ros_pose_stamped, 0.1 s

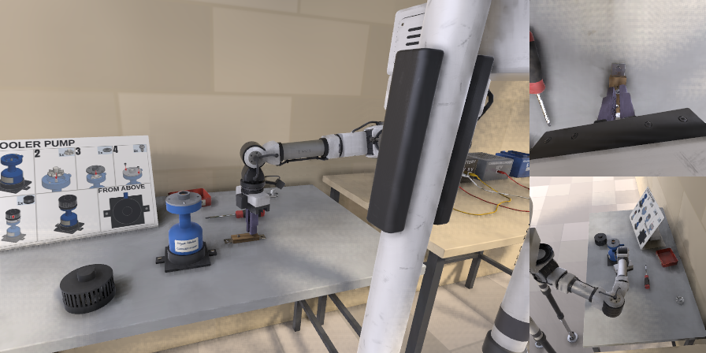R 625 153 33, 0 0 -100, -97 -23 1, 8. Base. Camera -93 407 441, 88 -36 -31, -36 -93 4
pose: {position: {x: 0.6253, y: 0.1527, z: 0.0335}, orientation: {x: 0.783, y: -0.622, z: -0.002, w: 0.002}}
gripper: {position: 0.0081}
base: {forward: 0.0000, left: 0.0000, turn_left: 0.000}

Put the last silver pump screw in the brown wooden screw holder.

pose: {position: {x: 0.6253, y: 0.1527, z: 0.0306}, orientation: {x: 0.783, y: -0.622, z: -0.001, w: 0.002}}
gripper: {position: 0.0054}
base: {forward: -0.0001, left: 0.0000, turn_left: 0.000}
